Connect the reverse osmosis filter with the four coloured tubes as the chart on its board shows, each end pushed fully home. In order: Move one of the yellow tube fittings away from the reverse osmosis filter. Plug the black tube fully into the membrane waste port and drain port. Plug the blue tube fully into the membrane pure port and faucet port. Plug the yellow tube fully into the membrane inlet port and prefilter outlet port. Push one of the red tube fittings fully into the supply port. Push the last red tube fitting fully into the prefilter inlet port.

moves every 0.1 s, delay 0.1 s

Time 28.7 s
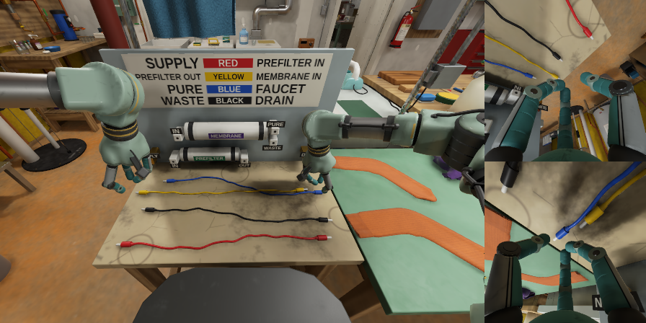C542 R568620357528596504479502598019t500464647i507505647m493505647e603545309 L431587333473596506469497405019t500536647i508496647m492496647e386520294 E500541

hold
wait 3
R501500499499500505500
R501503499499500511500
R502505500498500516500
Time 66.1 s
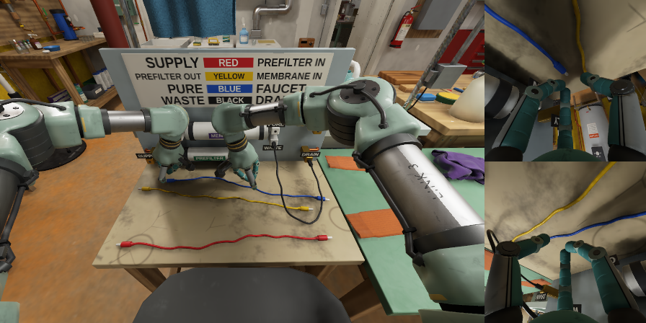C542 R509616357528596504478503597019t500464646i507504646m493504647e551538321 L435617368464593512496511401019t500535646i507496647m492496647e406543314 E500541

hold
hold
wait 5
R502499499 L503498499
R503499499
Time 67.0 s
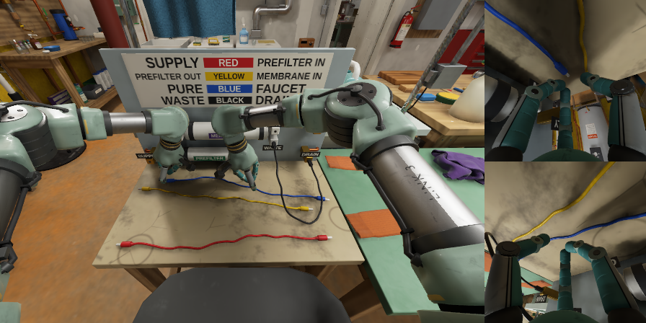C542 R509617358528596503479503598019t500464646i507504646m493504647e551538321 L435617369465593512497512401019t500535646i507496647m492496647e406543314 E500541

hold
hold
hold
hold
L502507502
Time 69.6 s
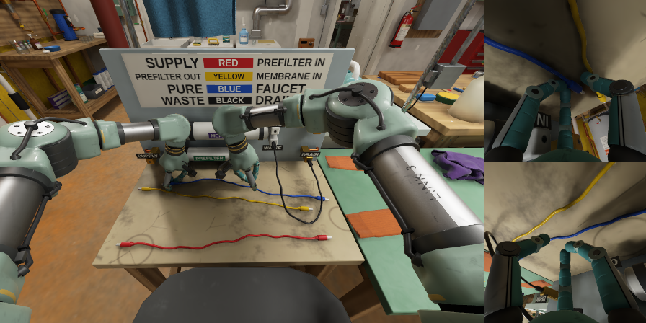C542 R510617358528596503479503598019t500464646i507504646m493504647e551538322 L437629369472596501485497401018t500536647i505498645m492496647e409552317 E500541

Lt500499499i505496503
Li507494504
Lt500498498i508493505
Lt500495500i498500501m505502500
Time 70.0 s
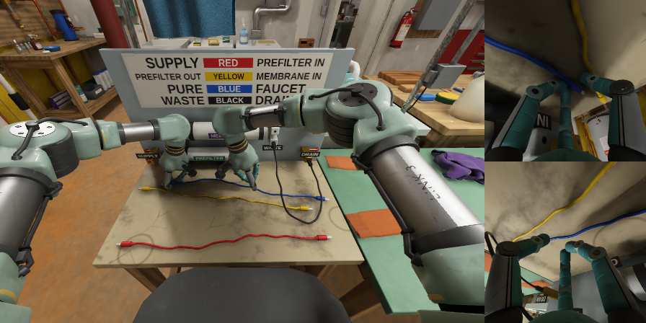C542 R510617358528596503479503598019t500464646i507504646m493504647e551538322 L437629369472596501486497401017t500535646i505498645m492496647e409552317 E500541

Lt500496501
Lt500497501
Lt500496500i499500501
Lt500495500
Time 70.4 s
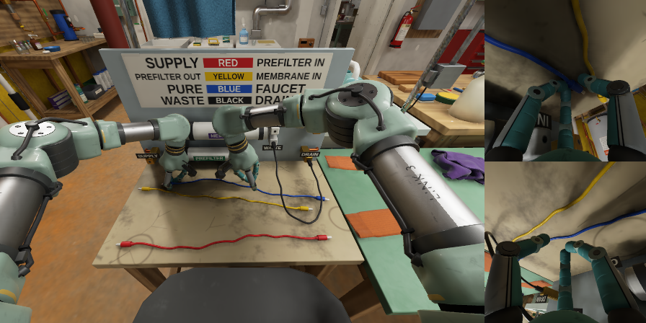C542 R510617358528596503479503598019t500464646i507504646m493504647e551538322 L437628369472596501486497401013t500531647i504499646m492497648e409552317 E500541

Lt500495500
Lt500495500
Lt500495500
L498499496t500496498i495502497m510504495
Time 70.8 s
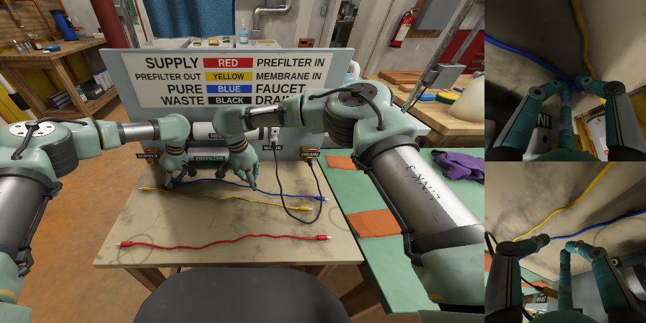C542 R510617358528596503479503598019t500464646i507504646m493504647e551538322 L437628369472596501486497401009t500525647i504499646m492497648e409552317 E500541

L496492493500501501500t500488495i485507490m519510487
L491480490t500481491i477513481m528515478
L484466488i476512482m527514479
L472460489500501500500t500487495i481509487m522511485
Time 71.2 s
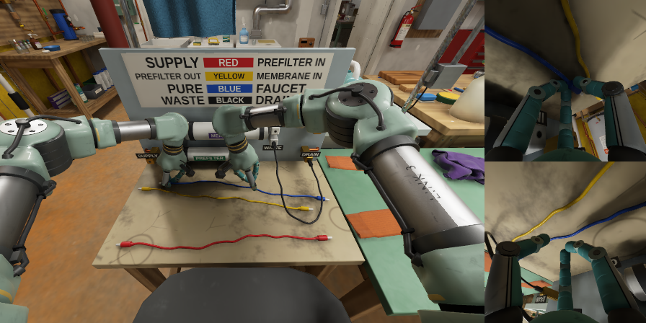C542 R510617357528596503479503598019t500464646i507504646m493504647e552538321 L435624367472596501485497401006t500523646i504500646m494498647e406549315 E500541

L458461493
L445466498
L439469502500500500500t500487494
L437470504m522511484
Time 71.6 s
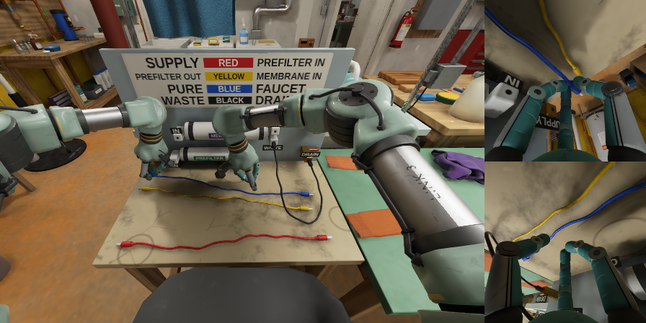C542 R510617358528596503479503598019t500464646i507504646m493504647e552538322 L419612366472596501485497401006t500523646i504499646m494498648e395543308 E500541

L438469505
L440467506
L443466508
L450468509
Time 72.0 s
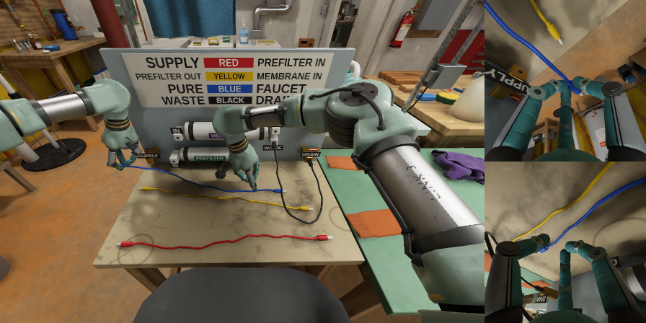C542 R510617358528596503479503598019t500464646i507504646m493504647e552538321 L398602369472596501485497401006t500523646i504499646m494498647e388540302 E500541

L457472509
L467477507
L476483505
L485488503
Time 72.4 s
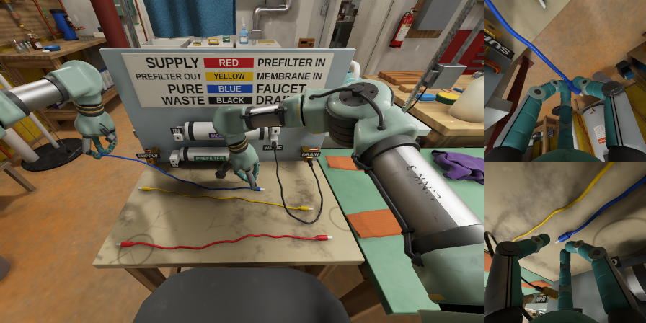C542 R510617358528596503479503598019t500464646i507504646m493504647e552538321 L385594372472596501485497401006t500523646i504499646m494498647e388539301 E500541

hold
hold
hold
hold
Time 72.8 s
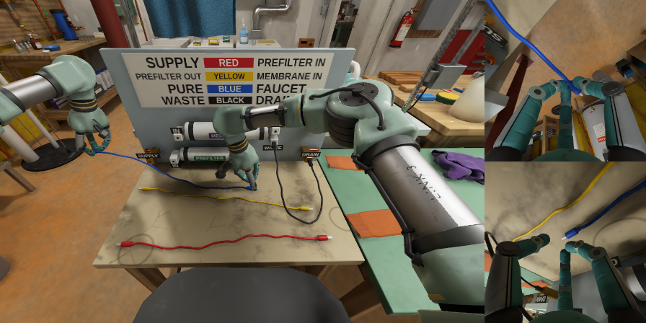C542 R510617358528596503479503598019t500464646i507504646m493504647e552538321 L383593373472596501485497401006t500522646i504499646m494498647e388539302 E500541

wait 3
R498508505500504500500
R496518510500508500500
R494527513500510500500
R494528513500509500500
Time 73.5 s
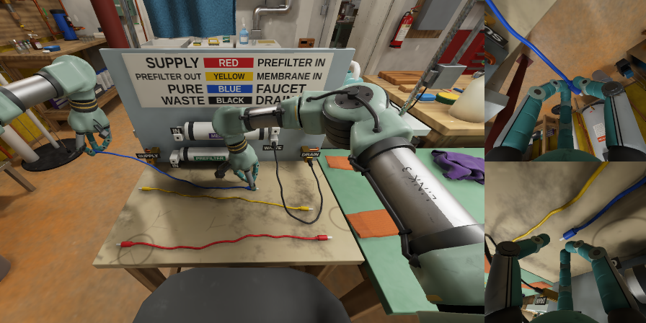C542 R509620360528596502484503599019t500464646i507504646m493504647e548543322 L383593373472596501485497401006t500522646i504499646m494498647e388539302 E500541

R495525509
R497519504
R499511501
R500504499
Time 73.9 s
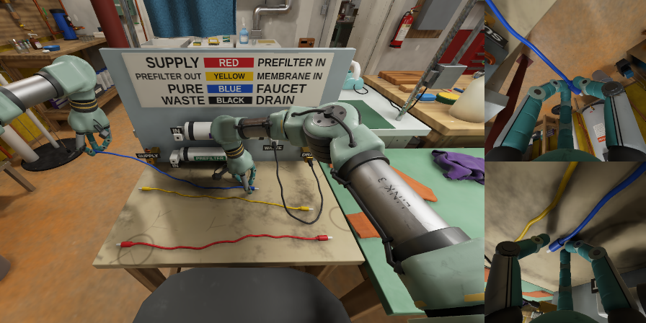C542 R507628363528596500490503599018t500464646i506503646m493504647e544549322 L383593373472596501485497401006t500522646i505499646m494498647e388539301 E500541

Ri502501502
Ri503503504
Ri505504505
Rt500501500i507506506
Rt500504500i499500501m505498499
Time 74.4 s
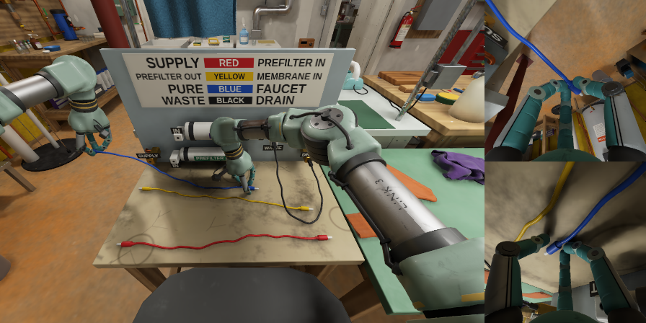C542 R507629363528596500490503599017t500464646i504502646m491504647e544549322 L383593373472596501485497401006t500522646i505499646m494498647e388539302 E500541

hold
Rt500504500m505498499
R502502498500500500500t500504500
Rt500504500
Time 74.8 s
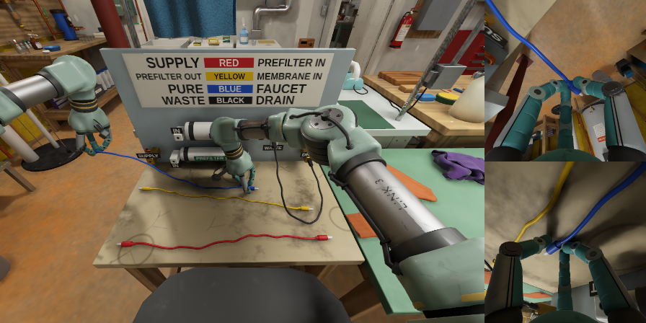C542 R507629363528596500490503599013t500469646i504501646m492503648e544549322 L383593373472596501485497401006t500522646i505499646m494498647e388539302 E500541

Rt500504500
Rt500504500
Rt500505501
R502498496t500505500
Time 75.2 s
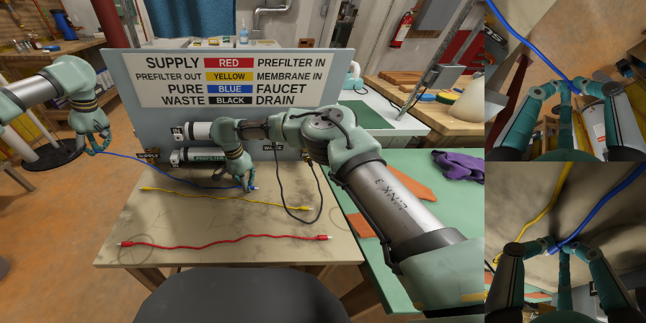C542 R507629363528596500490503599011t500473647i504502646m492503648e544549322 L383593373472596501485497401006t500522646i505499646m494498647e388539302 E500541

R502491493t500503500
R502482488t500507497i491495494m514494492
R502471484t500514493i481490486m522488484
R501468483t500511495i483491489m519490487
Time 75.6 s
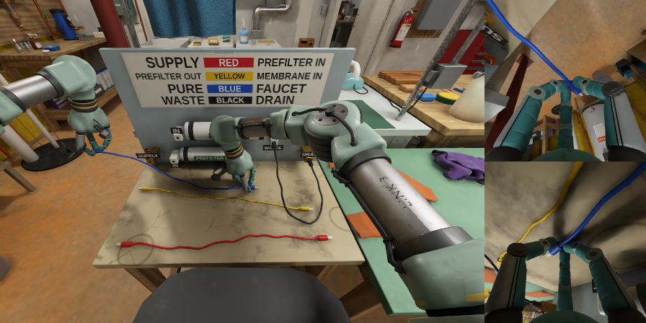C542 R507624360528596500490503599007t500477646i505501646m494502647e546545322 L383593373472596501485497401006t500522646i505499646m494498647e388539301 E500541

R501472485t500513494i481491487m521490486
R501481490i480490486m522489485 L501498498
hold
hold
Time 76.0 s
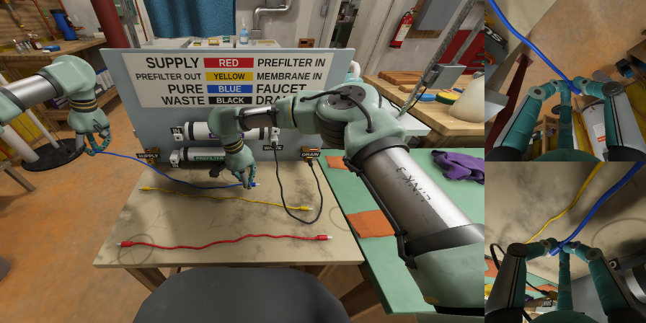C542 R507617357528596500490503599006t500477645i504501646m494502647e548538321 L383593373472596501485497401006t500522646i505499646m494498647e388539302 E500541

R501498498
hold
hold
R503486497500498501500t500517492i476488482m525487480 L509488490500503500500t500484492i476512482m526514480
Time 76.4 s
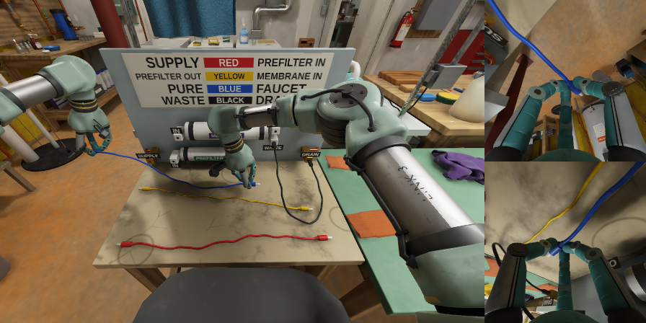C542 R507617357528596500490503599006t500477646i505501646m494502647e548538321 L383593373472596501485497401006t500522646i505499646m494498647e388539302 E500541

R506472495500495501500t500526485i467482468m535481466 L517477482501507499500t500474485i467517468m536519465
R509455493501492501500t500530482i463481462m539480460 L527465472501511499500t500470483i463519462m539521459
R510445490501490501500i463481461m539480459 L533458465501513499500t500470482i463519461m539521458
R511439490501489501500 L538455463500514498500t500469481i462520458m541522455
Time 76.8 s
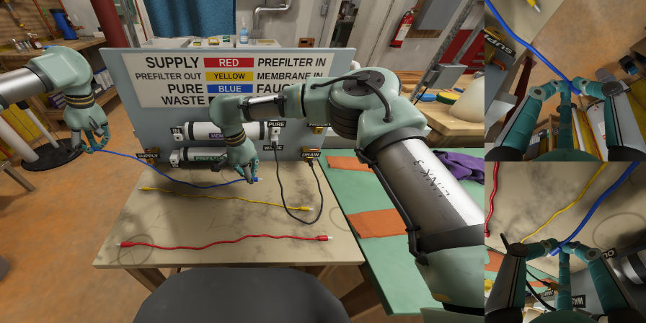C542 R509605355527596503483502598004t500479645i504500646m494501647e553530319 L390584365473596505475498403004t500521645i504500646m495498647e383533295 E500541

R511437490500489502500 L542456464500515498500t500466477i459522451m543524447
R513437491500488502500e520467487 L548462469500516498500t500463473i457523443m545525439
R514439490500487502500e521470487 L555470474500517498500t500461471i457523439m546525435
R519444491501484502500 L562478480500518498500
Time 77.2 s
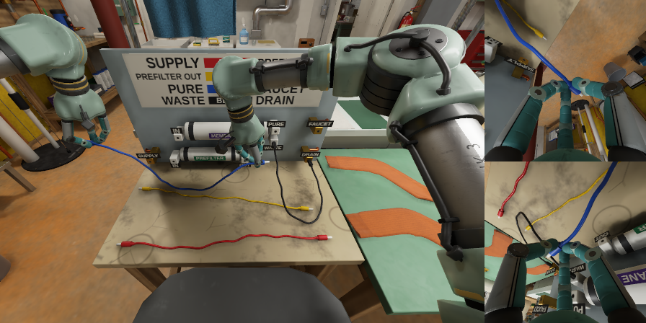C542 R513585353524597507469501595004t500479645i504500646m494501647e560517315 L405572355476597511457500410001t500517643i503501645m495499647e381525290 E500541

R524452492501482502500 L566484485501518498500t500467476i458522444m545524439
R528463493501480502500 L569490489501519498500t500474483i461521453m542524449
R530472494501479502500 L569494492501519497500t500479488i464519462m538522459
R531482496502478502500 L569497495500519497500m538522458
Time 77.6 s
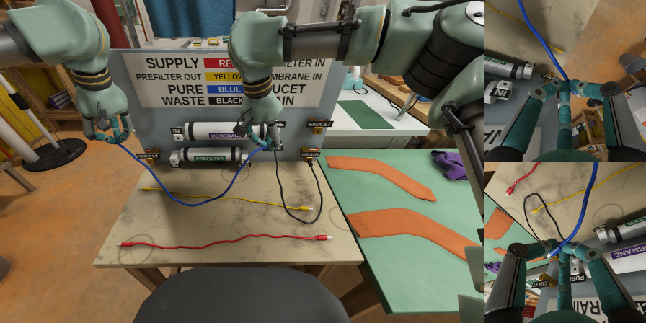C542 R520571350520597513449499586004t500479645i504500646m494501647e572511310 L427568351481597516439502421000t500516642i504501646m495497647e387520294 E500541

R531488497502478502500 L569499496500518497500t500478487
R532494498502478502500 L569500498501518498500
R533497498501478502500 L569502498501518498500t500476484i463515458m530528457e537502529
R533500499501479503500 L569503499501518498500t500508505i501495504m491509504e539505529
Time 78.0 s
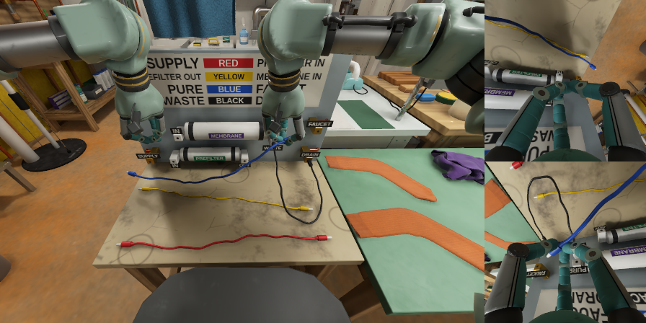C542 R530568350513597520428495570004t500479645i504501646m494501647e586515308 L450568350487597520424504436006t500514641i498505643m509490642e398518301 E500541

R533502499501479503500 L569503499501518498500t500506505e541507529
R532504499501479503500 L569503500501517497500t500505505i505493504m487508504
R533504499501478502500 L568503500501517497500t500499502
R531504499501479502500 L566504500501517497500t500496501
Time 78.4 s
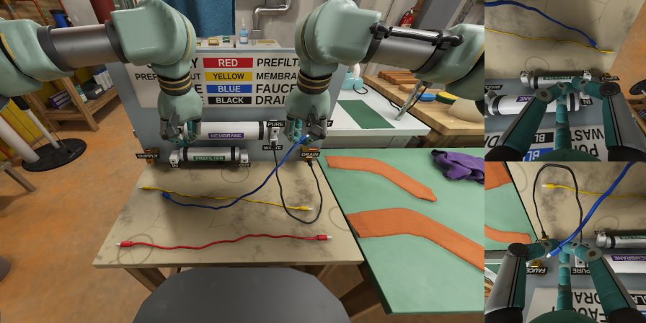C542 R541570350504597523414492550004t500479645i504501646m494501647e600523304 L473570350494597523412506452006t500520647i499505644m497492648e411519310 E500541

R523502499501485501500 L547503499501513498500t500494500
Lt500494500
R502499499500497500500 L506499499t500493499
Lt500493500
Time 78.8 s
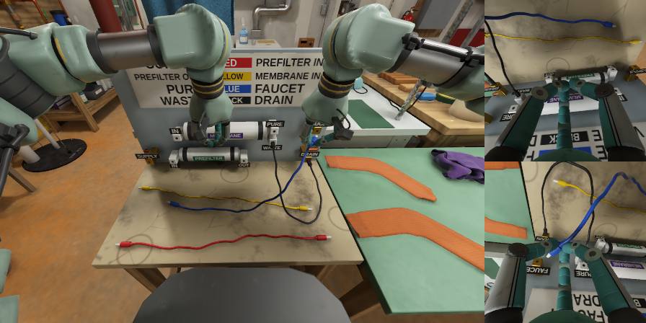C542 R546571350500597524408490538004t500479645i504501646m494501647e606528302 L485571350498597524408507462002t500514647i503501646m493494649e419520314 E500541

R497498499500500500500 L498499499500500500500t500493499
R499499499 L499499499t500493499
Lt500494498i497500498m507505496
Lt500494497i495502497m509506495
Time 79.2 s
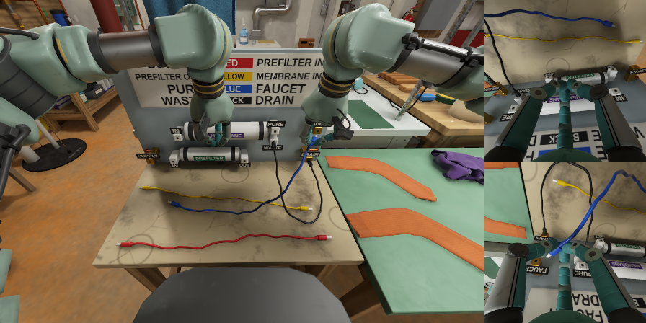C542 R546571350500597524408490538004t500479645i504501646m494501647e606528302 L485571350498597524408507462000t500510648i504498647m492495649e420520314 E500541

Lm508505495
hold
Lt500512499i503498500m500500498
Lt500521499
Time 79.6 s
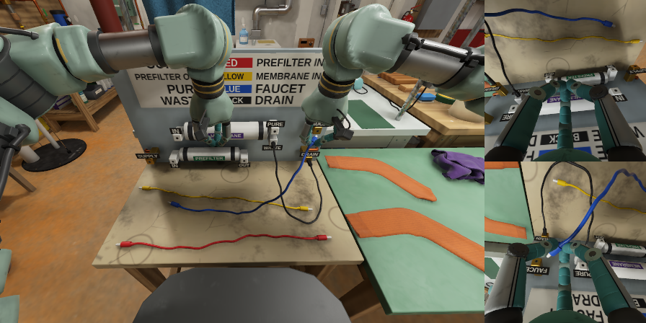C542 R546571350500597524408490538004t500479645i504501646m494501647e606528302 L485571350498597524408507462000t500511647i505498647m492496648e420520314 E500541

Lt500522499
Lt500517500
hold
hold
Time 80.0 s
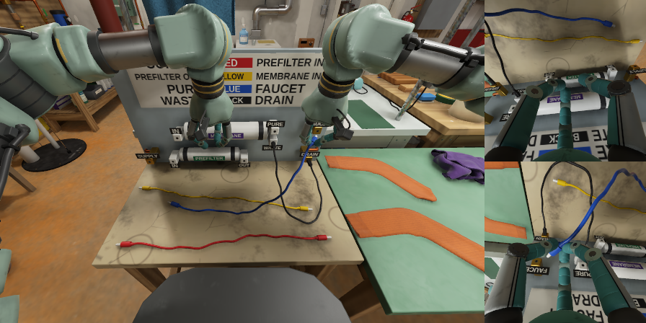C542 R546571350500597524408490538004t500479645i504501646m494501647e606528302 L485571350498597524408507462018t500534647i508496647m492496647e420520314 E500541

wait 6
L499499499
L498500499
hold
hold
hold
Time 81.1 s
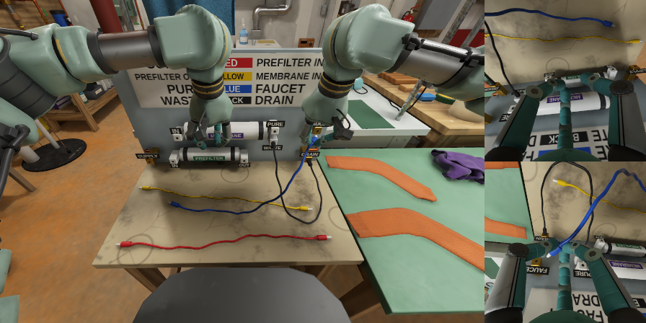C542 R546571350500597524408490538004t500479645i504501646m494501647e606528302 L485571350498597524408507462019t500536647i508496647m492496647e419521314 E500541

L489508495500495501500
L477518492500490502500
L463529489500484504500
L455535488500481504500
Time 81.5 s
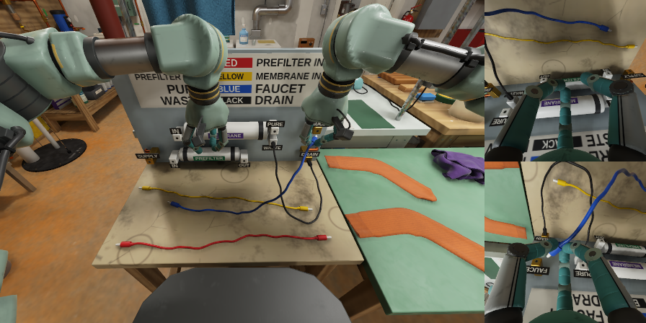C542 R546571350500597524408490538004t500479645i504501646m494501647e606528302 L479576349494597523411506454019t500536647i508496647m492496647e415522313 E500541

L450539487500479505500
L449542487500478505500
L450543487500478505500
L453544488500479505500e476523495
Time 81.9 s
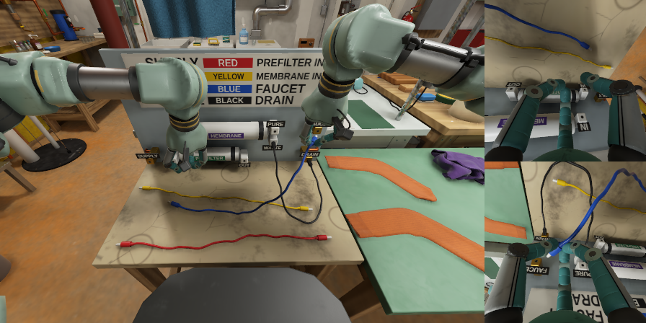C542 R546571350500597524408490538004t500479645i504501646m494501647e606528302 L462590345483596521425501434019t500536647i508496647m492496647e406525310 E500541

L460546491499482505500
L468547494499484504500
L479545499500488503500
R500498499 L487542502500491502500
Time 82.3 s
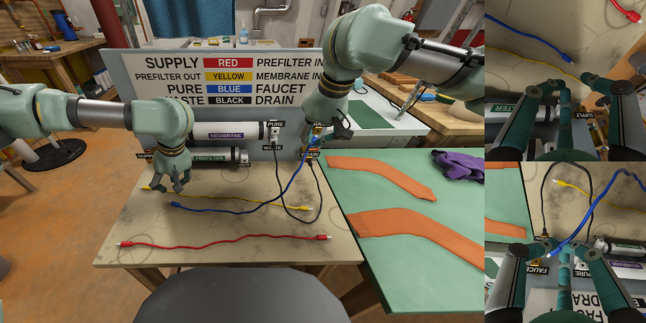C542 R546570350500597524408491538004t500479645i504501646m494501647e606528302 L450606343475596516440497420019t500536647i508496647m492496647e400534310 E500541

L494536503500494501500
L496530503500496501500
L498523502
L498516501500498501500
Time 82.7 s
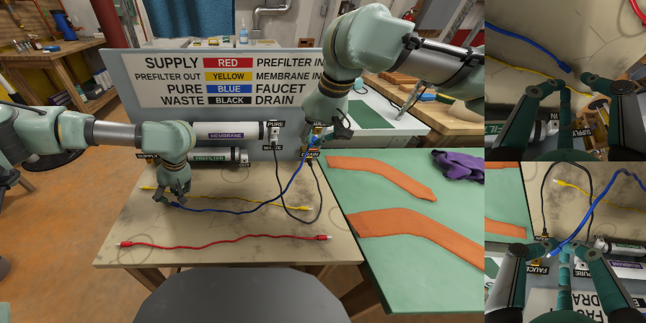C542 R546570350500597524408491538004t500479645i504501646m494501647e606528302 L448617344473595514444496417019t500536647i508496647m492496647e401541312 E500541

L499508500
hold
L500500499
hold
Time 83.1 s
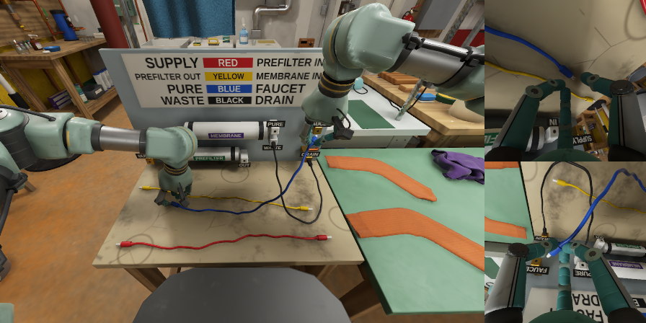C542 R546570350500597524408491538004t500479645i504501646m494501647e606528302 L448620344472595514445496416019t500536647i508496647m492496647e401543312 E500541

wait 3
L502507499501500500500
L504515499
L506521499
L506521500
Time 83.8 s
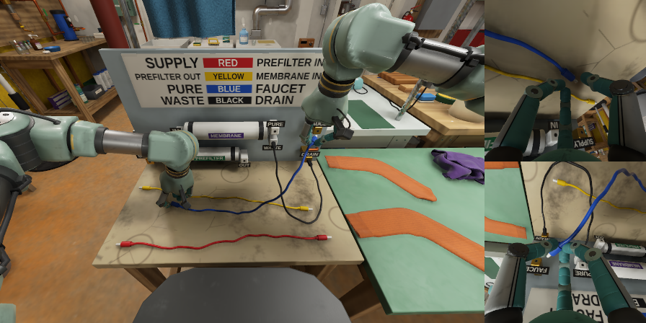C542 R546570350500597524408491538004t500479645i504501646m494501647e606528302 L449624345472595514445497416019t500536647i508496647m492496647e402546313 E500541

L505518500e506520505
L503513499501501500500e504515503
L502507499e503510502
Le501506501
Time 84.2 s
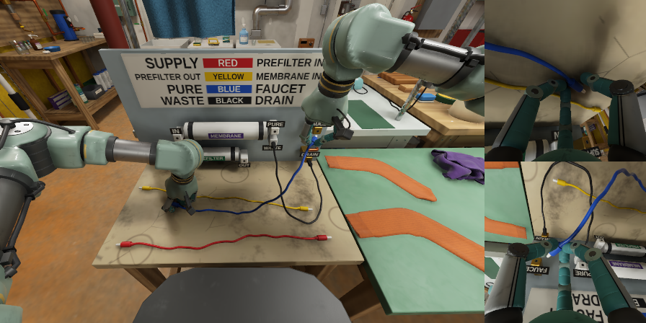C542 R546570350500597524408490538004t500479645i504501646m494501647e606528302 L450628345472595515445497417018t500536647i505498645m492496647e403549314 E500541

Li503497503
Li505495504
Lt500499500i507493505
Li509491506
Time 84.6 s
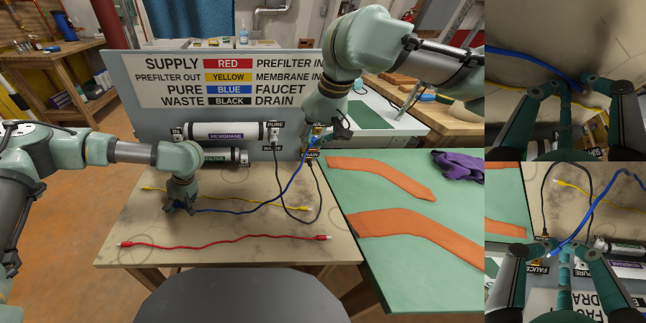C542 R546571350500597524408490538004t500479645i504501646m494501647e606528302 L450629345472595515445497417018t500536647i505498645m491496647e404550315 E500541

Lt500495500i499500501m505502499
Lt500495500
Lt500495500
Lt500495500m505501499
Lt500495500
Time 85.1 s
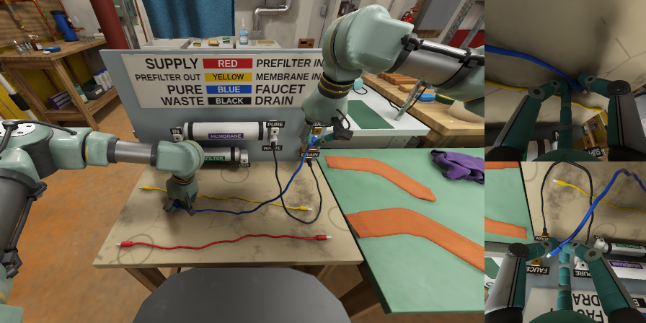C542 R546571350500597524408490538004t500479645i504501646m494501647e606528302 L450629345472595515445497417013t500531647i504498646m492497648e404550315 E500541

Lt500494500i501499501
Lt500494500
Lt500494500
L499499499t500494499
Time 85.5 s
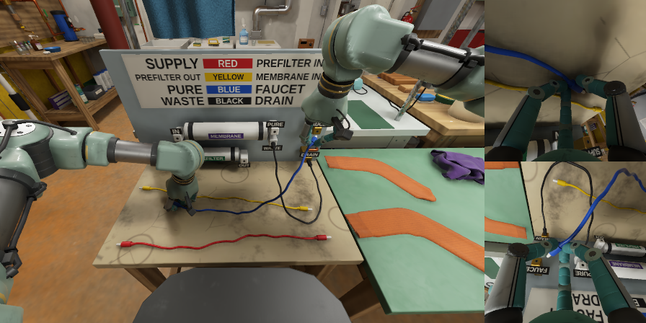C542 R546571350500597524408490538004t500479645i504501646m494501647e606528302 L450629345472595515445497417011t500527647i505498646m492497648e404550315 E500541

L499492499t500493499
L499482499t500498499m505502498
L499471499t500492496i490505493m514508491
L500468498t500486493i481510486m521512484
